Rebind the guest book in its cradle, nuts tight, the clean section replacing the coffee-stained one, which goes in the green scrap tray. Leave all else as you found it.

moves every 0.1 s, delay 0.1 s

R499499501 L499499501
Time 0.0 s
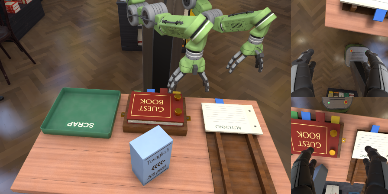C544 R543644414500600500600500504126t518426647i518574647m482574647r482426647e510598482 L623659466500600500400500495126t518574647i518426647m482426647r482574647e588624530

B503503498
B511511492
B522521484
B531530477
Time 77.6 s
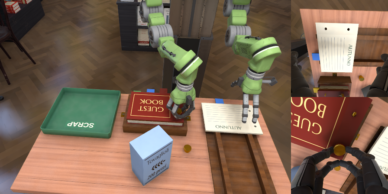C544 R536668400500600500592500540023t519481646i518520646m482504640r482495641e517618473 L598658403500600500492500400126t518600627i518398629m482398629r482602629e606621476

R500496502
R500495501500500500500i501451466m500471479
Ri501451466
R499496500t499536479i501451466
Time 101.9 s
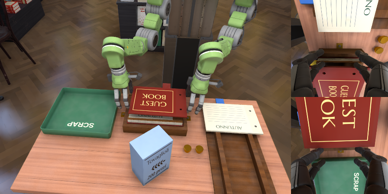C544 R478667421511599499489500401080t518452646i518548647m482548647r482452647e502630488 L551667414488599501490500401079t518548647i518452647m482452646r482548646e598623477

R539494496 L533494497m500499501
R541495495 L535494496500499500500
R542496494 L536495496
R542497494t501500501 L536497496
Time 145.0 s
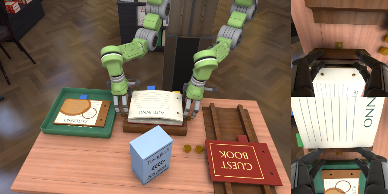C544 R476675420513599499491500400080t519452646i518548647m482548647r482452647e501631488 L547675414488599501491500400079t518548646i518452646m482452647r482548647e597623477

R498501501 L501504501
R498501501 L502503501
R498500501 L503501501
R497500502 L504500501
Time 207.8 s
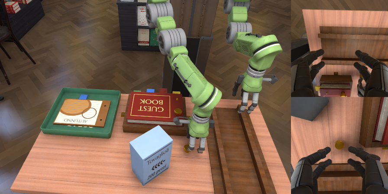C544 R547679371500600500509500600044t519470646i518530646m482530646r482470646e526609445 L599657405499600500491500400079t518548646i518452646m482452647r482548646e606618478

R499511501
R499515502
R500517502
R499515502
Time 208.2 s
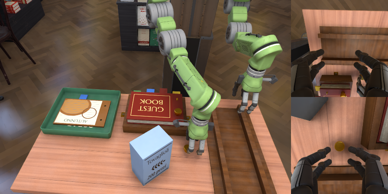C544 R546683371500600500509500600044t519470646i518530646m482530646r482470646e526610445 L599657405499600500491500400079t518548646i518452646m482452647r482548646e606618478

R500510501
hold
R499501501
hold
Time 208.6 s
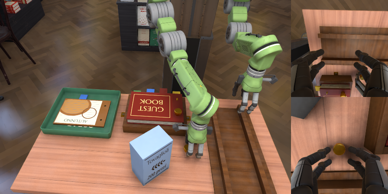C544 R547688371500600500509500600044t519470646i518530646m482530646r482470646e527611444 L599657405499600500491500400079t518548646i518452646m482452647r482548646e606618478

Rt500502500i500498500m500498500r500502500
Rt500508500i500492500m500493500r500508500
Rt500511500i500488500m500489500r500511500
Rt500511500i500488500m500489500r500511500
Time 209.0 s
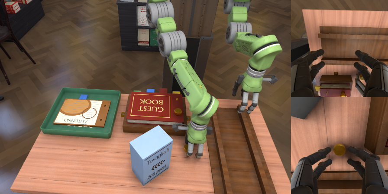C544 R546688371500600500509500600040t519473646i518528646m482528646r482472646e527612444 L599657405499600500491500400079t518548646i518452646m482452647r482548646e606618478

Rt500510500i500489500m500489500r500511500
Rt500506498i500491497m500493498r500507498
Rt500519491i500471486m500477488r500524488
Rt500531482i500455471m500464476r500537475
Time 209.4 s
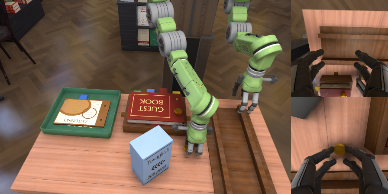C544 R546688371500600500509500600026t519480648i518522648m482516646r482485646e527611444 L599657405499600500491500400079t518548646i518452646m482452647r482548646e606618478

Rt500534479i500453468m500465475r500535474
Rt500536479i500451467m500469479r500531478
R500499501m500470480r500530479
R500500501t500535480
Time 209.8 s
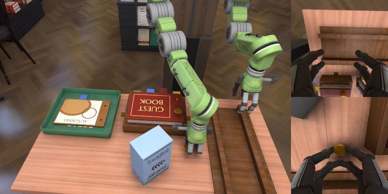C544 R546688371500600500509500600023t519482646i518520646m482505640r482496640e527612444 L599657405499600500491500400079t518548646i518452646m482452647r482548646e606618478

hold
R499500502
R499501502
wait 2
R499492502500499500500
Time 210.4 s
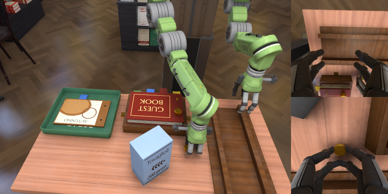C544 R546689371500600500509500600023t519482646i518520646m482505640r482496640e527612444 L599657405499600500491500400079t518548646i518452646m482452647r482548646e606618478

R499482503500498500500
R499471503499497500500
R499465504500497500500
R499461505500496500500
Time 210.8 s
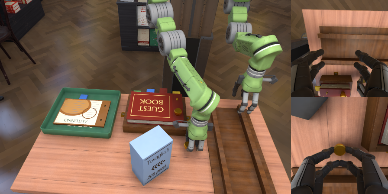C544 R546682371500600500506500600023t519482646i518520646m482505640r482496640e526611446 L599657405499600501491500400079t518548646i518452646m482452647r482548646e606618478

R499460506500494500500
R498461512501489500500
R496464520501482500500
R494474530501475500500
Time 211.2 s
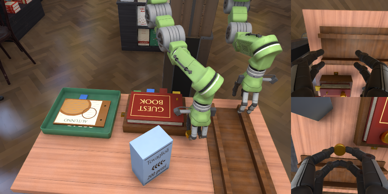C544 R546665374500600499496501600023t519482646i518520646m482505640r482496640e525607449 L599657405499600500491500400079t518548646i518452646m482452647r482548646e606618478

R492485539500468501500
R491493544500465501500
R491498545501464500500
R491500544501463500500
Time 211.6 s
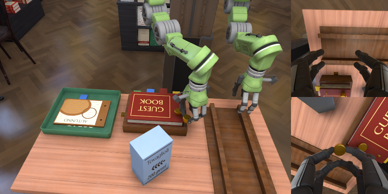C544 R543657389500600499453501588023t519482646i518520646m482505640r482496640e522608464 L599657405499600501491501400079t518548646i518452646m482452647r482548646e606618478

R491501544501463501500
R491501544501464501500e490508538 Le500499499
R491501544501464501500e490513537 Le500498500
R491501545501463501500
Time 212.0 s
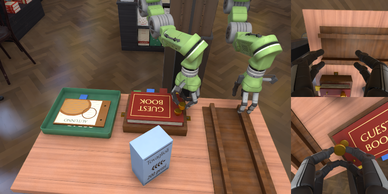C544 R539658408501600499414501551023t519482646i518520646m482505640r482496640e517610482 L599657405499600501491501400079t518548646i518452646m482452647r482548646e606618478

R491500544501464501500
R492501542501466500500
R492502537501470500500
R494503527501478501500
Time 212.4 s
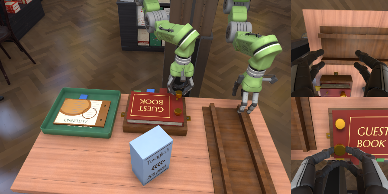C544 R536658427501600499400501500023t519482646i518520646m482505640r482496640e512613499 L598657405499600501491500400079t518548646i518452646m482452647r482548646e606617478

R497504516501487501500
R499503507501494500500
hold
hold
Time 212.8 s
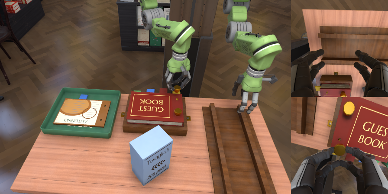C544 R534659435500600500402500478023t519482646i518520646m482505640r482496640e510613506 L598657405499600500491500400079t518548646i518452646m482452647r482548646e606617478

hold
hold
R501505498e501509496 Le500499500
R502511494
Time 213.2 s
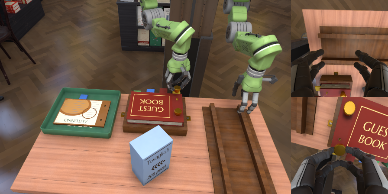C544 R534659435500600500403500478023t519482646i518520646m482505640r482496640e510613506 L598657405499600500491500400079t518548646i518452646m482452647r482548646e606617478

R502513493
R501512494
R501511496
R500509499
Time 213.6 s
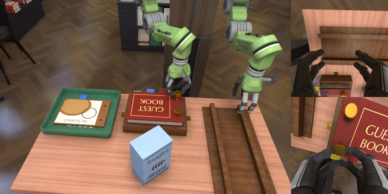C544 R535665432500600500403500478023t519482646i518520646m482505640r482496640e511618503 L598657405499600500491500400079t518548646i518452646m482452647r482548646e606617478

R500507502
R500505502499500500500
R500503501
hold
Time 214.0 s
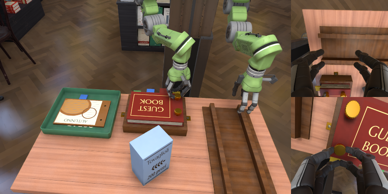C544 R535668431500600500403500478023t519482646i518520646m482505640r482496640e511619503 L598657405499600500491500400079t518548646i518452646m482452647r482548646e606617478

hold
R503501501500524500500
R507501501500548500500
R508501499501556500500
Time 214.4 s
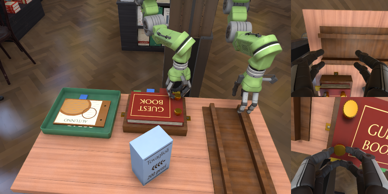C544 R536668431500600499400500492023t518482646i518520646m482505640r482496640e511620503 L598657405499600500491500400079t518548646i518452646m482452647r482548646e606617478

R507501498501557500500
R506501496500558500500
R505501495500558499500
R503501494500557499500
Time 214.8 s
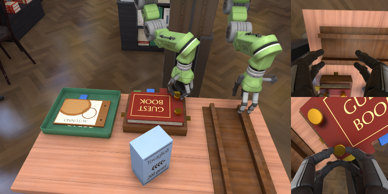C544 R539668430499600500428500570023t518482646i518520646m482505640r482496640e512625499 L599657405499600500491500400079t518548646i518452646m482452647r482548646e606617478

R502501493500557500500
R500501493500557500500e503502493
R498501493500557499500e502499494
R496501494500558499500e501500494
